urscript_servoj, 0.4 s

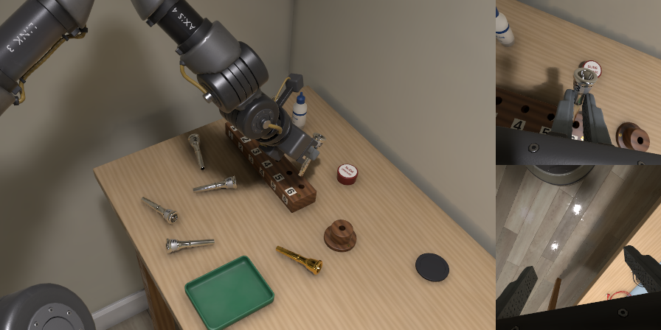R joints 126 -2 -105 96 -70 34 -170, 457 19 998, 0 0 -100, 0 100 0, 110. L joints -40 131 1 104 -35 -20 1, 536 640 884, 45 46 -77, 77 -63 7, 12. Torso joints 621. Camera 601 -112 1623, -16 67 -72, 97 24 1
servoj([2.1963, -0.0422, -1.8317, 1.6712, -1.2144, 0.5933, -2.9745]) # right
rq_move(0) # right
servoj([-0.6948, 2.2812, 0.0128, 1.8076, -0.6127, -0.3460, 0.0205]) # left
rq_move(226) # left
set_torso([0.621])

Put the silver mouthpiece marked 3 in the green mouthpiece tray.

servoj([2.1960, -0.0411, -1.8315, 1.6724, -1.2140, 0.5923, -2.9741]) # right
servoj([-0.6807, 2.3332, 0.1222, 1.8803, -0.7301, -0.0363, 0.2508]) # left
rq_move(255) # left
